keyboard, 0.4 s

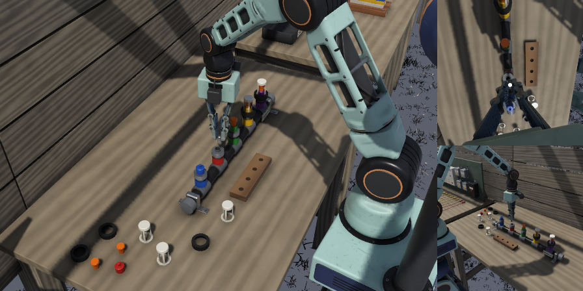R -6 845 1036, 0 100 0, 96 0 -27, 11. Base. Camera 1004, -1 65 76, 100 1 0

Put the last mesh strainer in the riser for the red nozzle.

> a4 f4 w2 x3
